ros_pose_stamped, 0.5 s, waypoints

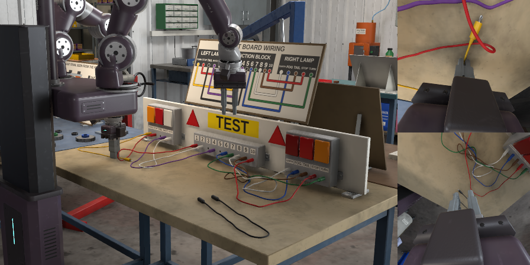R 332 -377 262, 10 10 -99, 70 -71 0, 21. L 302 201 12, 0 -2 -100, -97 -25 1, 3. Base. Camera -802 -1442 530, 67 71 -21, 73 -69 0
right_pose: {position: {x: 0.3325, y: -0.3773, z: 0.2621}, orientation: {x: -0.923, y: -0.379, z: -0.066, w: 0.026}}
right_gripper: {position: 0.0210}
left_pose: {position: {x: 0.3020, y: 0.2015, z: 0.0123}, orientation: {x: 0.790, y: -0.613, z: 0.004, w: 0.007}}
left_gripper: {position: 0.0031}
base: {forward: 0.0000, left: 0.0000, turn_left: 0.000}

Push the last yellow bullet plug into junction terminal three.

right_pose: {position: {x: 0.3327, y: -0.3774, z: 0.2621}, orientation: {x: -0.923, y: -0.379, z: -0.066, w: 0.026}}
left_pose: {position: {x: 0.3001, y: 0.2062, z: 0.0226}, orientation: {x: 0.790, y: -0.613, z: 0.003, w: 0.008}}
left_gripper: {position: 0.0000}
